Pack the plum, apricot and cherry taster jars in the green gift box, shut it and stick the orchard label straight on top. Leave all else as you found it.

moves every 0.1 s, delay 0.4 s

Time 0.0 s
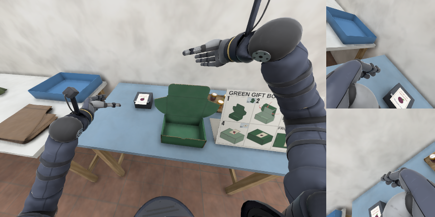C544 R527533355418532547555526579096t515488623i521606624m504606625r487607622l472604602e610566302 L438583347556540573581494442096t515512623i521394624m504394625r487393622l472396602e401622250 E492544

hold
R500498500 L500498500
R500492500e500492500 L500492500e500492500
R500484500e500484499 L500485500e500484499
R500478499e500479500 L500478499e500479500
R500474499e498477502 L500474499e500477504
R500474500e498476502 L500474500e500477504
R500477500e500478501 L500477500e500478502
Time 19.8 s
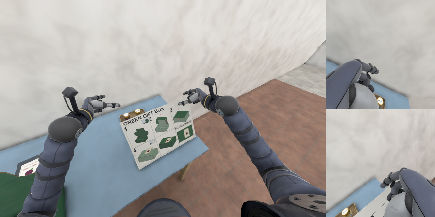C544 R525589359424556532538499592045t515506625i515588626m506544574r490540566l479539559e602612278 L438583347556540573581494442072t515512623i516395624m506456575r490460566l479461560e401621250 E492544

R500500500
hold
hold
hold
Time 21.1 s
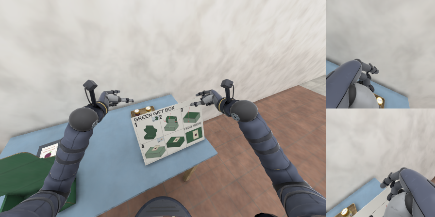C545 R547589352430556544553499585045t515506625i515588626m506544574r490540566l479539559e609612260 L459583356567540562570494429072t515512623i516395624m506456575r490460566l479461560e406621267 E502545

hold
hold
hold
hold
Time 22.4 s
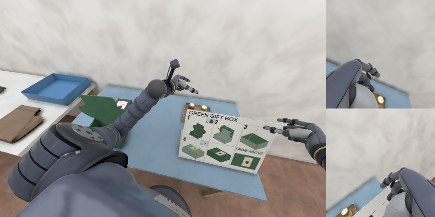C548 R607588307465556575591499542045t515506625i515588626m506544574r490540566l479539559e608611197 L535582361589544511516493402056t515504624i515408625m506456575r490460566l479461560e442618315 E535548

L503522534500516504500t500496500i500504500m500500499r500499500l500500499
L504529533501516503500t500501500i500494500m500500501l500499500
L505534532502516502500r500500501l500500501
L507540529503514502500
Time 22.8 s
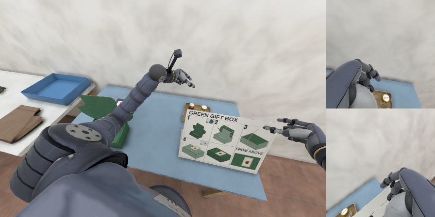C548 R607588307465556575591499542045t515506625i515588626m506544574r490540566l479539559e608611196 L537585372583555495500491400040t515492624i515417625m506456574r490460566l479461560e441610324 E535548

L509543526504512502500
L511545523505510503500
L513546520505508504500
L514546516505507504500
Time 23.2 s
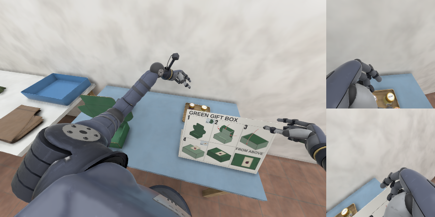C548 R607588307465556575591499542045t515506625i515588626m506544574r490540566l479539559e608611196 L539596386577559476476491403036t515488624i515418625m506456574r490459566l479461559e441605328 E535548

L513547513505507504500
L512547510505507504500
L511542508505505504500
L509532505504504503500
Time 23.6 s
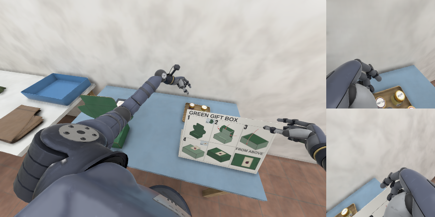C548 R607588307465556575591499542045t515506625i515588626m506544574r490540566l479539559e608611196 L544618397569565467460495408038t515489624i516417625m506456574r490460566l479461560e449605330 E535548

L505520503503502502500
L502509502
L501503500
hold
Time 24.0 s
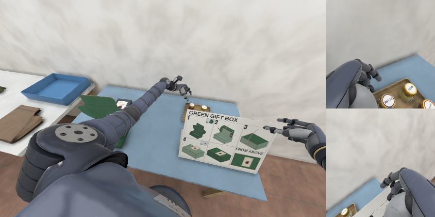C548 R607588307465556575591499542045t515506625i515588626m506544574r490540566l479539559e608611196 L548637401562570465452499413038t515489624i516417625m506456574r490460566l479461560e460604331 E535548

hold
L503506499
L507512497
L513519494500501500500
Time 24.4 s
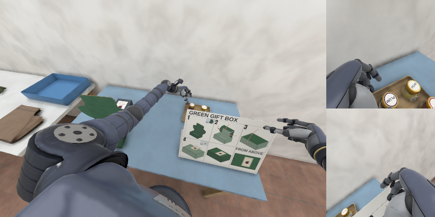C548 R607588307465556575591499542045t515506625i515588626m506544574r490540566l479539559e608611196 L549641402561572466450500413038t515489624i516417625m506456574r490460566l479461560e464604331 E535548

L515525493
L513525494
L508520496
L504514498
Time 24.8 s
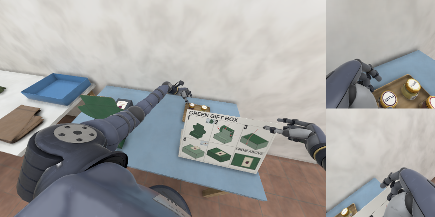C548 R607588307465556575591499542045t515506625i515588626m506544574r490540566l479539559e608611196 L551644401560572466450500413038t515489624i516417625m506456574r490460566l479461560e466604331 E535548

L501509500
L500504500
hold
hold
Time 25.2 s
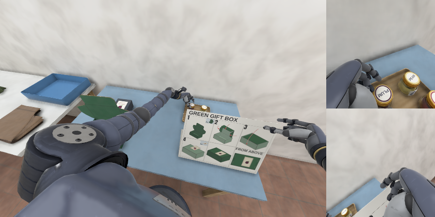C548 R607588307465556575591499542045t515506625i515588626m506544574r490540566l479539559e608611196 L556654399560572465450500414038t515489624i516417625m506456574r490460566l479461560e473604329 E535548

hold
Lt500490500i500509500
Lt500487500i500513500
Lt500488500i500512500
Lt500499500i500501500
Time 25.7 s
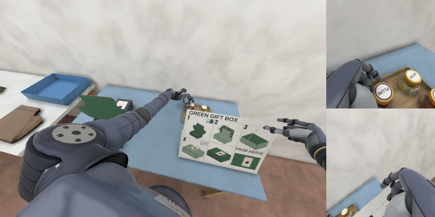C548 R607588307465556575591499542045t515506625i515588626m506544574r490540566l479539559e608611196 L556656399560572465450500413038t515489624i516417625m506456574r490460566l479461560e475604329 E535548

Lt500494499i500506499m500500498r500500498l500500498
Lt501487497i502513497m500500497r500500497l501500497
Lt501485497i502515497m500500497
Lt501483496i502518496m500500497r500500497l501499497
Lm500500497r500500497
Lm500500497l500500498
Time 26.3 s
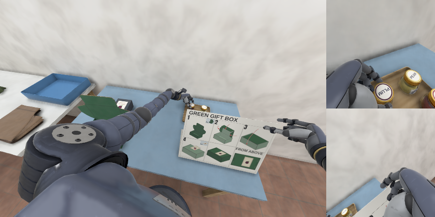C548 R607588307465556575591499542045t515506625i515588626m506544574r490540566l479539559e608611196 L556656399560572465450500413025t515481625i515425625m506456574r490460566l479461559e475604329 E535548

Lm500500497r500500497l500500498
L500497500
L500492500m500500497r499500497l500499498
L498484498500499500500
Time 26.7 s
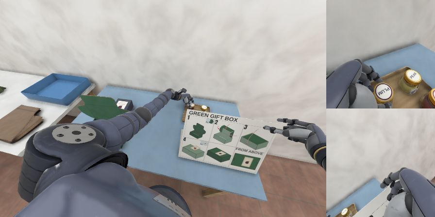C548 R607588307465556575591499542045t515506625i515588626m506544574r490540566l479539559e608611196 L556656399560572465450500413023t515479624i516426625m506456570r491460562l479461556e475604329 E535548

L494475492500498500500m500500497r500499498l500499498
L487471483500497500500
L481472474501496500500
L477473470501495499500m500499499r499499499l500499499e450515486
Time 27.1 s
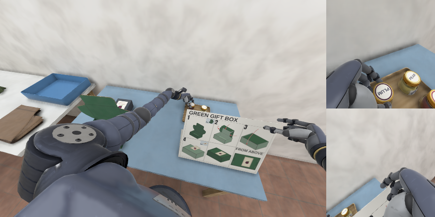C548 R607588307465556575591499542045t515506625i515588626m506544574r490540566l479539559e608611196 L556654398560572465450500413023t515479624i515426625m506456566r490460558l479460553e474604329 E535548

L475472468500495499500
L472473469500496499500
L469473471500496500500r500498499
L467473473499497500500
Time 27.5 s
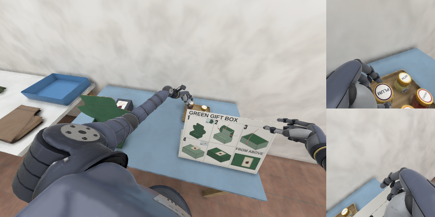C548 R607588307465556575591499542045t515506625i515588626m506544574r490540566l479539559e608611196 L550642390562573470455501411023t515479624i515426625m506456563r491459557l479459551e458611325 E535548

L465474474498498500500
L463476476498498500500
L461477478
L459478479498499500500
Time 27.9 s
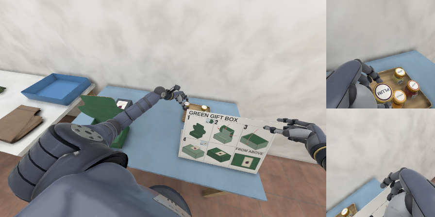C548 R607588307465556575591499542045t515506625i515588626m506544574r490540566l479539559e608611196 L537631377564573475462501407023t515479624i515426625m506455563r490458556l478458551e438614318 E535548

L457480479
L457482478
L457484477499500499500
L456486477499499499500e465485465
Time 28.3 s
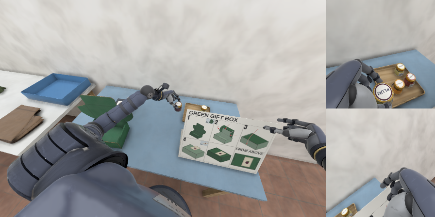C548 R607588307465556575591499542045t515506625i515588626m506544574r490540566l479539559e608611196 L523622368564573476465500406023t515479624i515426625m506455563r490457555l478458550e420611312 E535548

L456489477499499500500
L456492476499498499500
L455495475500497499500
L454499475500496499500t503484496
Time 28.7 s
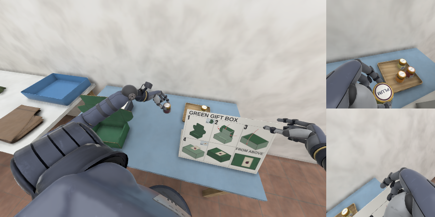C548 R607588307465556575591499542045t515506625i515588626m506544574r490540566l479539559e608611196 L505614358565572475466498406023t515479624i515426625m506455563r490457555l478458550e401602303 E535548

L454502476500494499500
L454505478501492499500
L453509480501491499500
L452512483501489499500e518505437
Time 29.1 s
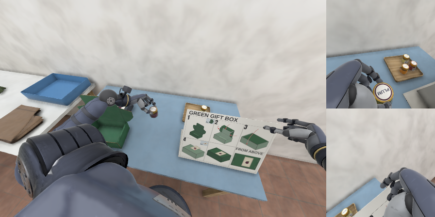C548 R607588307465556575591499542045t515506625i515588626m506544574r490540566l479539559e608611196 L486611347566571477470498405023t515479624i515426625m506455563r490457555l478458550e391601281 E535548

L452515487500486499500e529512443
L452518492500484500500e530510453
L453521496500483501500e529509463
L455522499500483501500e525507472
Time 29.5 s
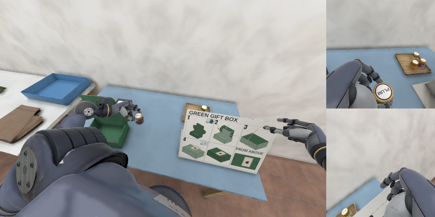C548 R607588307465556575591499542045t515506625i515588626m506544574r490540566l479539559e608611196 L466613338570570486480499402023t516479624i515426625m506455563r490457555l478458550e391602252 E535548

L457522503500483501500
L460521505500482501500
L463519507499483501500
L470516506499486502500
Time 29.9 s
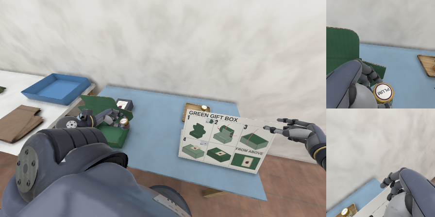C548 R607588307465556575591499542045t515506625i515588626m506544574r490540566l479539559e608611197 L446621334571570502503500400023t516479624i515426625m506455563r490457555l478458550e403606231 E535548

L479511505500490501500
L488507503500494501500
hold
hold
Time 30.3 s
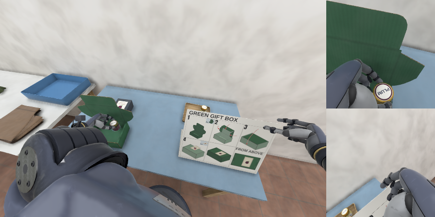C548 R607588307465556575591499542045t515506625i515588626m506544574r490540566l479539559e608611196 L429630337568571520529499404023t516479624i515426625m506455563r490457555l478458550e411608225 E535548

hold
hold
L503506503
L506514506
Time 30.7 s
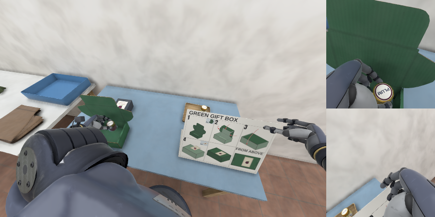C548 R607588307465556575591499542045t515506625i515588626m506544574r490540566l479539559e608611196 L422633339564572526538500408023t516479624i515426625m506455563r490457555l478458550e412609225 E535548

L508523508
L508530508501499500500t501484497
L505534505
L502532502
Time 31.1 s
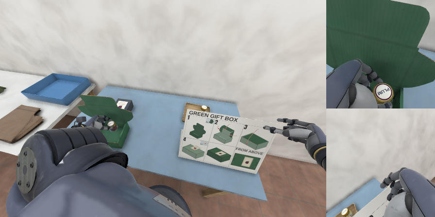C548 R607588307465556575591499542045t515506625i515588626m506544574r490540566l479539559e608611197 L423635339564572526538500408023t516479624i515426625m506455563r490457555l478458550e413610225 E535548

L500525500500500500500
L499517499
L499510499
L500506500
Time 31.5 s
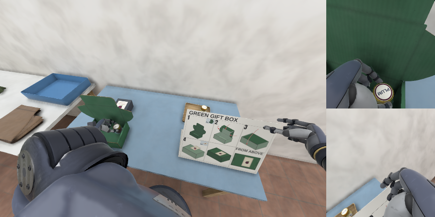C548 R607588307465556575591499542045t515506625i515588626m506544574r490540566l479539559e608611196 L426649342564572527539500408023t515479624i515427625m506455563r490457555l478458550e417615227 E535548

hold
hold
hold
Lt501491499i501509499
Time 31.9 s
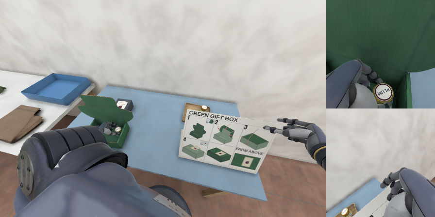C548 R607588307465556575591499542045t515506625i515588626m506544574r490540566l479539559e608611196 L426656342564572527539500408023t515479624i515427625m506455563r490457555l478458550e419616228 E535548

Lt501500500i500501500
Lt500501500i500498500
Lt500502500i500497500
Lt500503500i500497500
Lt500509500i500493500m500501503r500501502l500501501
Lt500508500m500501507r500502506l501502505
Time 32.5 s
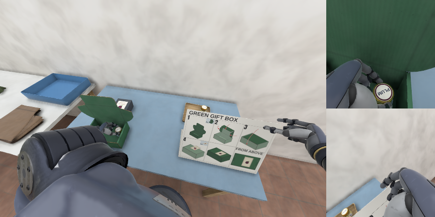C548 R607588307465556575591499542045t515506625i515588626m506544574r490540566l479539559e608611196 L426656342564572527539500408025t515481624i515426625m506455563r490457555l478458550e419617229 E535548

Lt500505500m500502507r500501504l500501504
Lm500500506r500503504l501502504
Lm500500505r500502504l500501504
Ll501501504
hold
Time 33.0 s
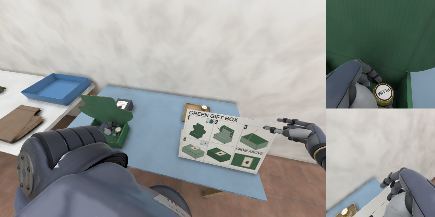C548 R607588307465556575591499542045t515506625i515588626m506544574r490540566l479539559e608611196 L426656342564572527539500408036t515488624i515419625m506456566r490458558l478459552e419617229 E535548

L501497500r500500502
L501490499l500500501
L504482497500502500500r500499501
L511474494500505499500r500499501
